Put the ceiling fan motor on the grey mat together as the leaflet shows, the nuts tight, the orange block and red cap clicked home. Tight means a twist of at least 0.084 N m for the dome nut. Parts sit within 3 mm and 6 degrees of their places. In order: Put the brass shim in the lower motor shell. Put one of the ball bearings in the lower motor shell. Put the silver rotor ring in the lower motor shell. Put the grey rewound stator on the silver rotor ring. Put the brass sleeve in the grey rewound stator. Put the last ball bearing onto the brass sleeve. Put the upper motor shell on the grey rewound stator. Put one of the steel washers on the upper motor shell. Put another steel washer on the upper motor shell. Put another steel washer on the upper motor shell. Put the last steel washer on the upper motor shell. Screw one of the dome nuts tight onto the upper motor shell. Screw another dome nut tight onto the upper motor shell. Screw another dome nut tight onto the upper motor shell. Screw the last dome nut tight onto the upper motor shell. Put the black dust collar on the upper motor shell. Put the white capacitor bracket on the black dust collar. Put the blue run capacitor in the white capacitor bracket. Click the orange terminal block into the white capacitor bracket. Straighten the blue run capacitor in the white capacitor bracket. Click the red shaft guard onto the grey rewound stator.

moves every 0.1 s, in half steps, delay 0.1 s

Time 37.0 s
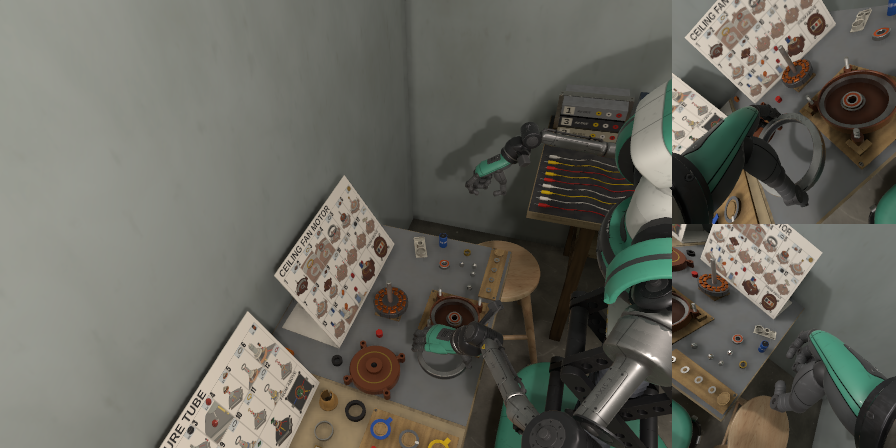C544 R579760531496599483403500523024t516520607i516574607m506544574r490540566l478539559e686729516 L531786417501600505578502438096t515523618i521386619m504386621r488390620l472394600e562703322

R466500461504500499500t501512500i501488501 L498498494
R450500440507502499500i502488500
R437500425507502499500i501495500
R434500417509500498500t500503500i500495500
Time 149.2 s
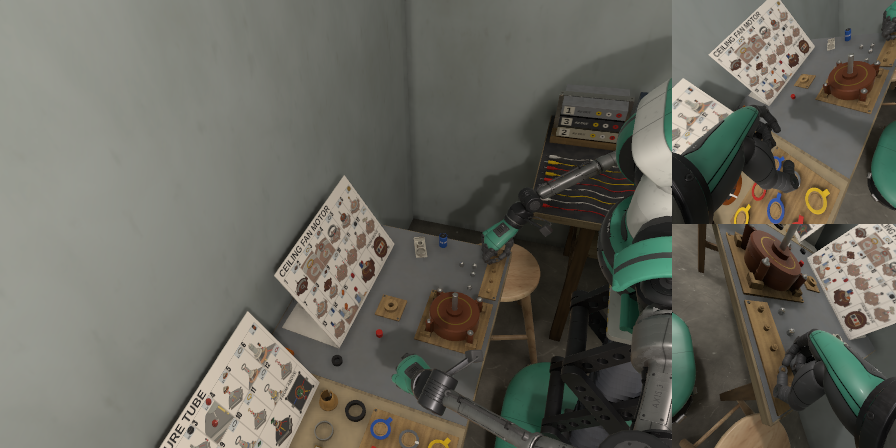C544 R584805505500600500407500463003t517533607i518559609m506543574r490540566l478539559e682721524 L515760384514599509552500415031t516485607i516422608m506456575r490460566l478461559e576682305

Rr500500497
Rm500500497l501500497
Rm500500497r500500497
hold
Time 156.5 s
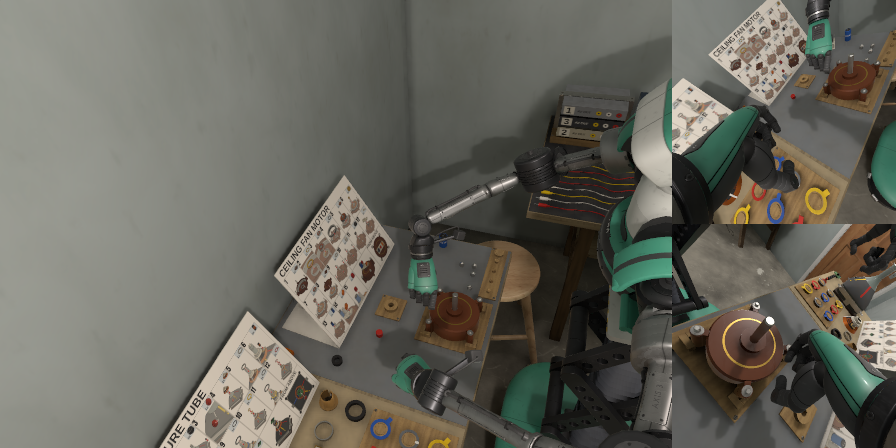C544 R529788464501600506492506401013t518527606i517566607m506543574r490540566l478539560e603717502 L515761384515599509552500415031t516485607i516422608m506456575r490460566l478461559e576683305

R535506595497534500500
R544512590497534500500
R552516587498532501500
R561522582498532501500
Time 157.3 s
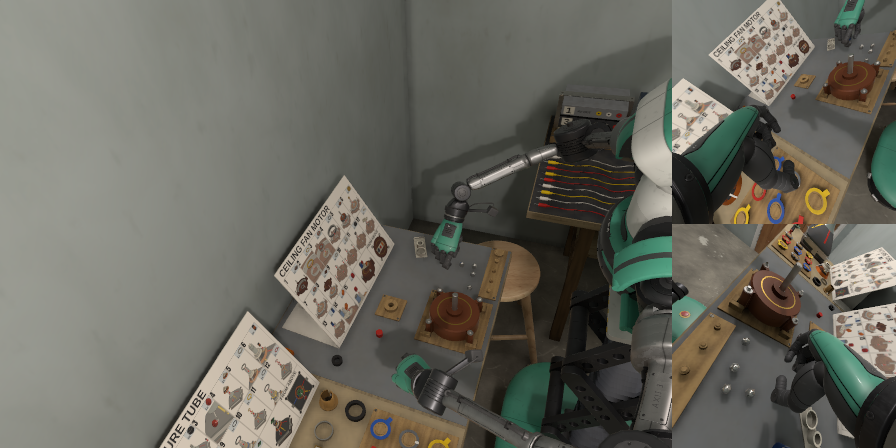C544 R550794501501600501446501416013t518527606i517566607m506543574r490540566l478539560e636718529 L515760384515599509552500415031t516485607i516422608m506456575r490460566l478461559e576682305

R537534537498516501500e537502508
R518526519
R505516506500504500500
hold
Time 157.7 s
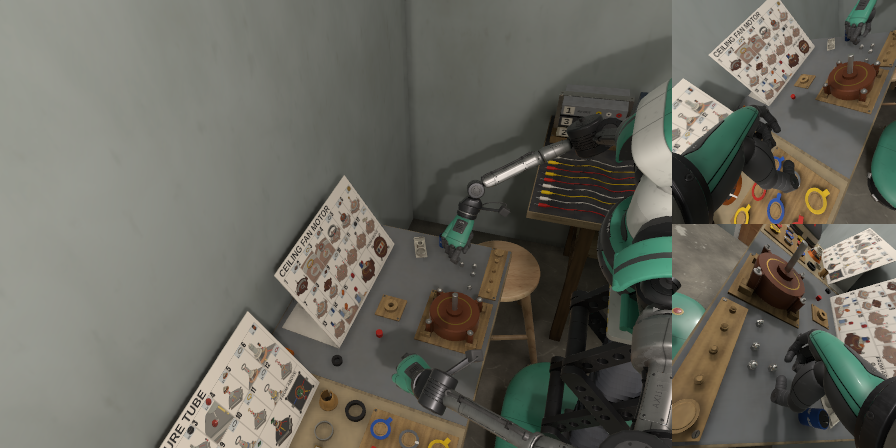C544 R557800508500600500437500422013t518527606i517566607m506543574r490540566l478539560e646717532 L516760384514599509552500415031t516485607i516422608m506456575r490460566l478461559e576683305

hold
hold
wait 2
R502512493500498500500t500503501i501497501
R503524488t499501500i500499500
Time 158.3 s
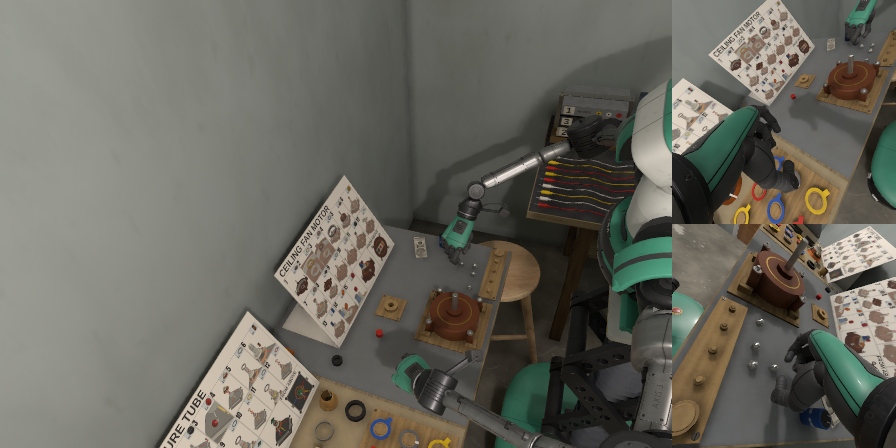C544 R557801508500600500437500423013t518527606i517566607m506543574r490540566l478539560e646717532 L515760384514599509552500415031t516485607i516422608m506456575r490460566l478461559e576683305

R503528488t500504499i501496499m500500498r500500498l501500498
R502526493t500503500i500498500m500500501r500500501l501500500
R500524497t500501500i500498500m500500501r500501500l500500499
R500520500r500500501l500500501
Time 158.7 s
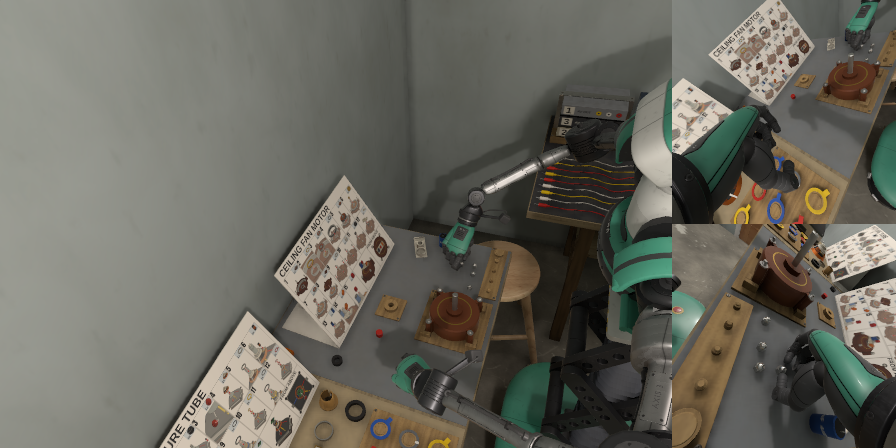C544 R558806505500600500437500422007t518531606i518563607m506543573r490540565l479539559e645720530 L515761384515599509552500415031t516485607i516422608m506456575r490460566l478461559e576683305

Ri500499500
Rt500503499i500497499m500500498r500500498l500500499
R501504502i500496499m500500497r500500497l501500497
Rt501504499m500500497r500500497
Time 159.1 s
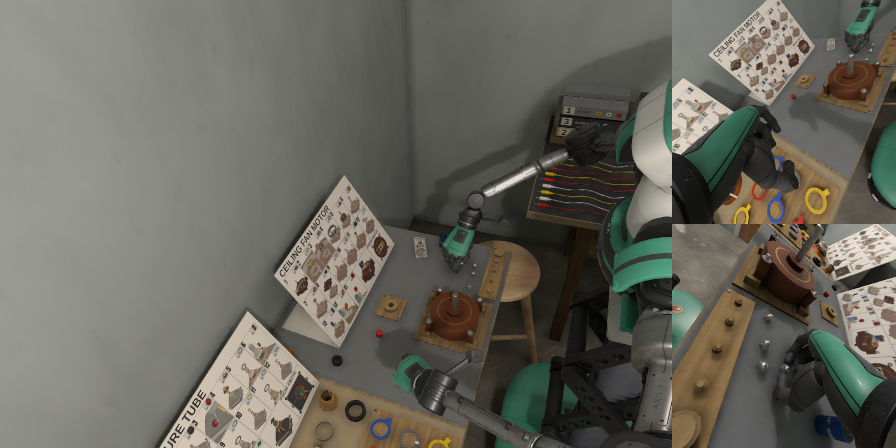C544 R557808505499600500437500422006t517531606i518562607m506543574r490540565l479539559e644721529 L516760384514599509552500415031t516485607i516422608m506456575r490460566l478461559e576683305

R503504500i500497500m500500497r500500497l501501497
Rm500500497r500500497
Rt500502499i501497500m500500497r500500497l500500498
Rt500503499m500500497r500500497l500500498
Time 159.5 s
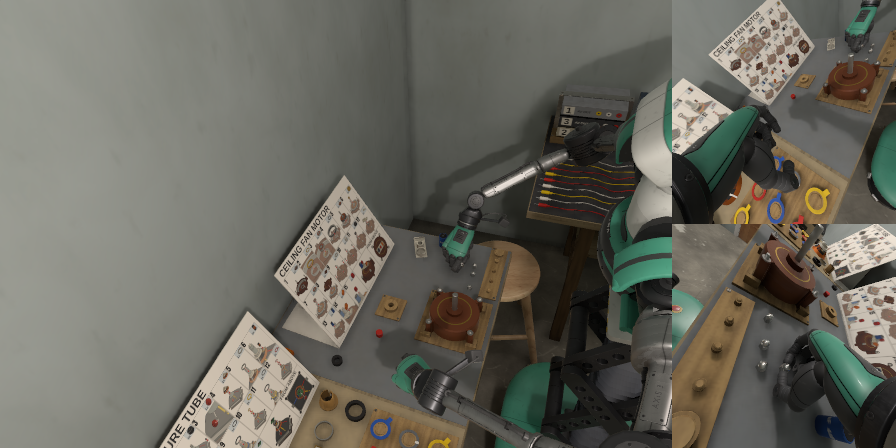C544 R557808505499600500437499422003t518534605i518559606m507543569r490540561l479540555e644721529 L515761384514599509552500415031t516485607i516422608m506456575r490460566l478461559e576683305

Ri501496499m500500497l500500498
Rm500500497r500501497l500501498
Rm500500497l500501498
R503500500m500501498
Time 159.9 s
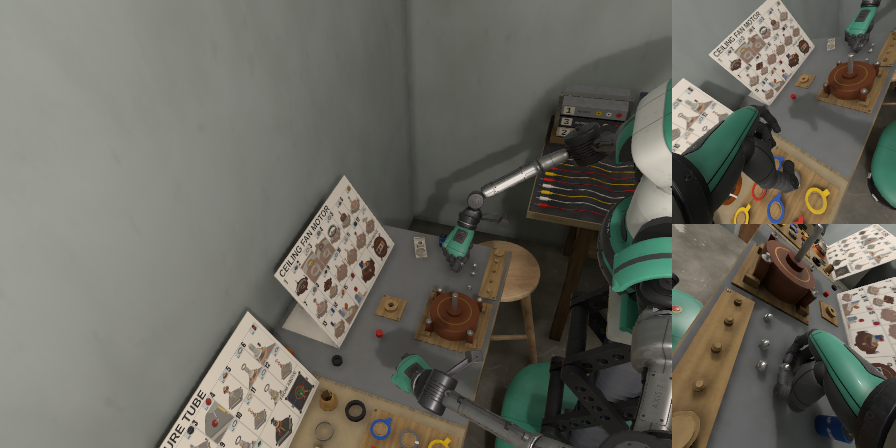C544 R557808505499600500437499422002t518534605i519559606m507543565r490540558l479540553e644721529 L515761384515599509552500415031t516485607i516422608m506456575r490460566l478461559e576683305

R499484496r500501499l500501499
R493464488502496499500
R474452467500492500500
R459450446500488500500t499503499i500496498m500501499r499502499
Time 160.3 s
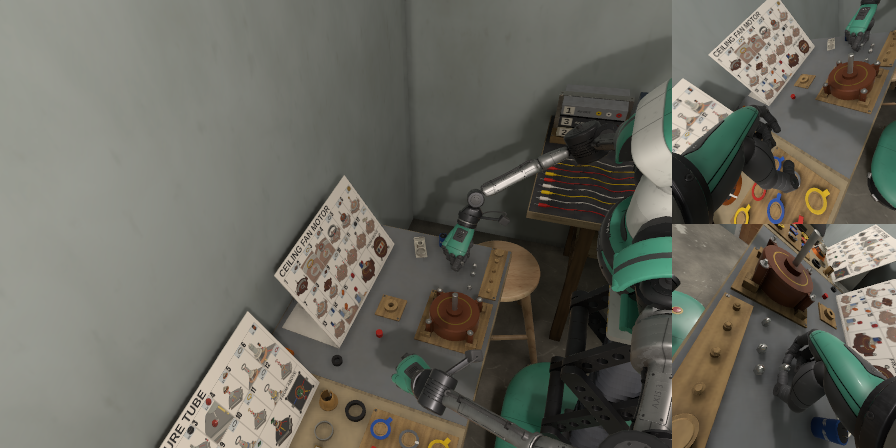C544 R557805504500600500438500421002t518534605i519559607m507544563r490541556l478542551e644720530 L515761384515599509552500415031t516485607i516422608m506456575r490460566l478461559e576683305

R452450434499484498500
R449450433499482498500e446492487
R450452435500484500500e443490484
R452454434500484500500e444494478
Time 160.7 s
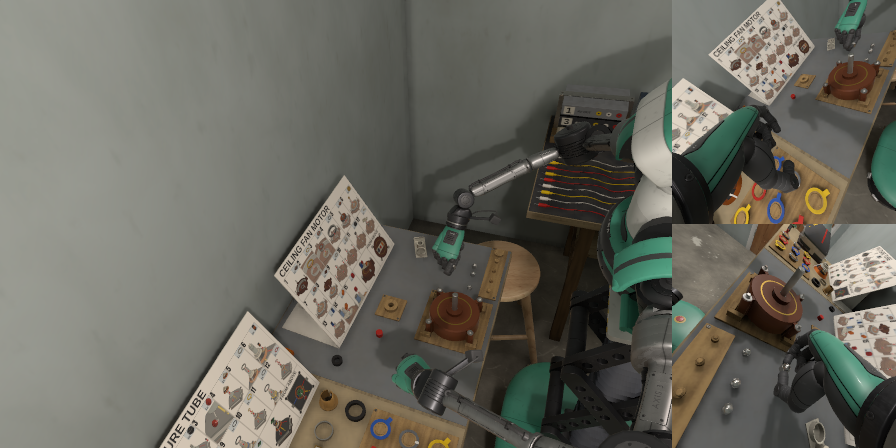C544 R547794491500600500447500415003t517534605i518559607m507545563r490543556l478542551e635719528 L515761384515599509552500415031t516485607i516422608m506456575r490460566l478461559e576683305

R451464432498484501500e439500469
R451480432498486501500
R462498446500490500500
R474512464500492500500
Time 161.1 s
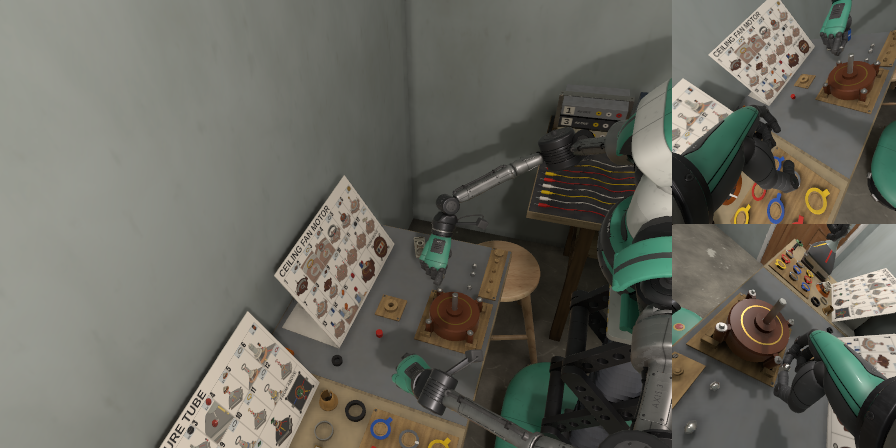C544 R536787475500600500458500409003t517534605i518559607m507545563r490543556l478542551e620719519 L515761384515599509552500415031t516485607i516422608m506456575r490460566l478461559e576683305

R487514484
R497508497
R501504502
hold
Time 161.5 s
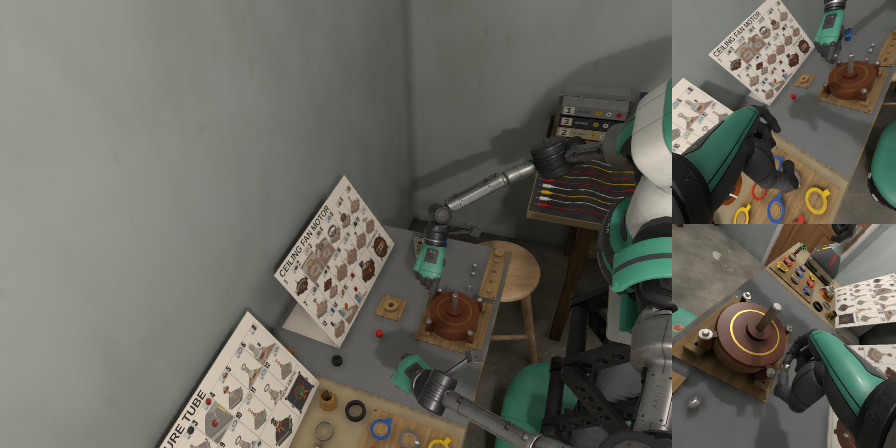C544 R533789472500600500460500408003t517534605i518559607m507545563r490543556l478542551e618720517 L515761384515599509552500415031t516485607i516422608m506456575r490460566l478461559e576683305

hold
hold
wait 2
R503500500t501506498i502492497m500500501r500500501
R506502501t501511495i502489494
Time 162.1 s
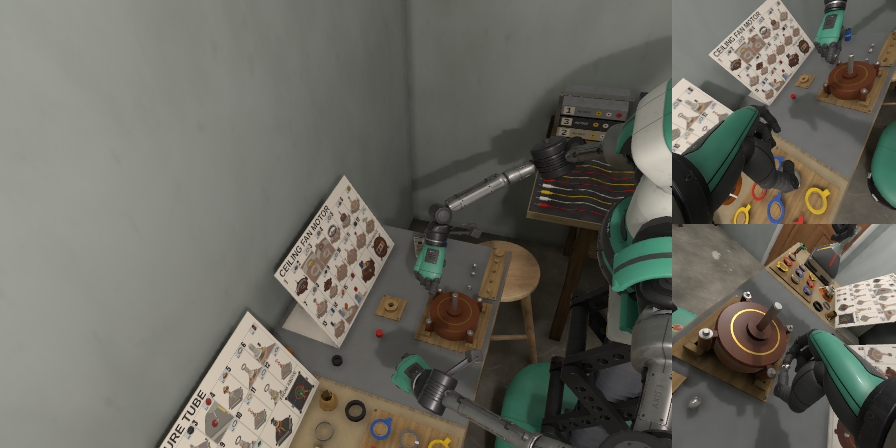C544 R533790472500600500460500408003t517534605i518559607m507545563r490543556l478542551e618720517 L515760384515599509552500415031t516485607i516422608m506456575r490460566l478461559e576683305

R508504501i502488493
R510506502t501512495i502488493
R508506504m500500499r500500499
R507504502
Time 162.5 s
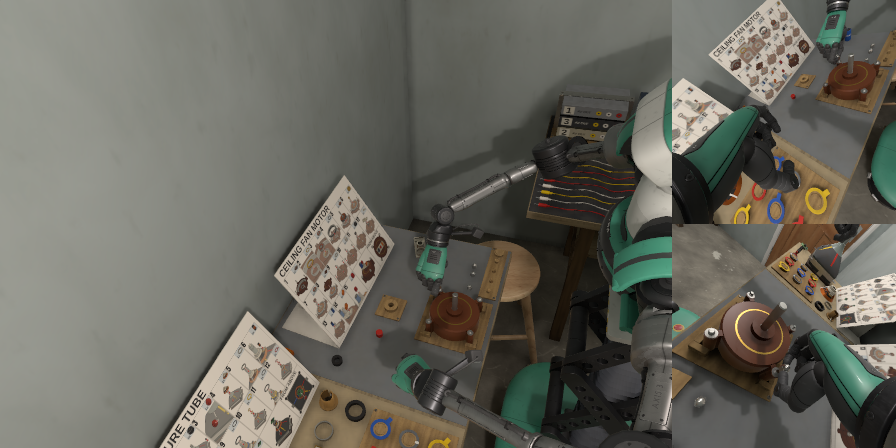C544 R535791473500600500460500408002t518535606i518558607m507545563r490543557l478542551e619720517 L515761384515599509552500415031t516485607i516422608m506456575r490460566l478461559e576683305

R506502501
R503504500
R500504500
R500504500
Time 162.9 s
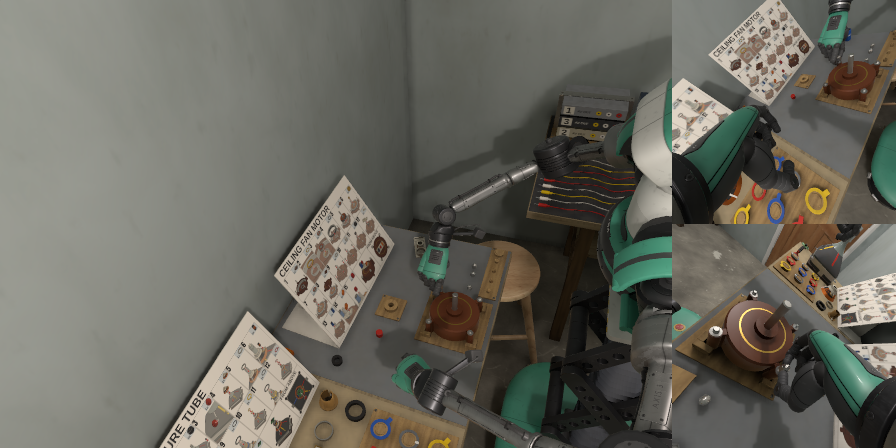C544 R536792473500600500460500408002t518535606i518558608m507545562r490543556l478542551e620721518 L515760384515599509552500415031t516485607i516422608m506456575r490460566l478461559e576683305

R500504500
R500504500
R500504500
R502506499
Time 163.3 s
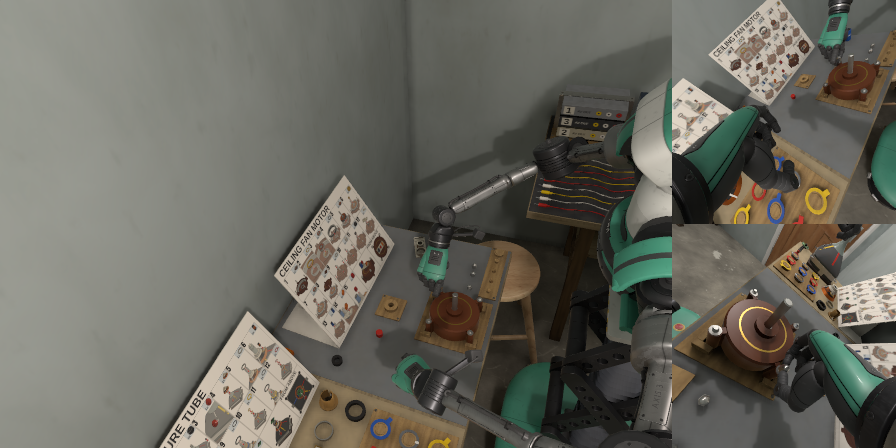C544 R536792473500600500460500408002t518534606i518558607m507545562r490543556l478542551e620721517 L515760384514599509552500415031t516485607i516422608m506456575r490460566l478461559e576683305

R500500500
hold
hold
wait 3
R503498500502520499500
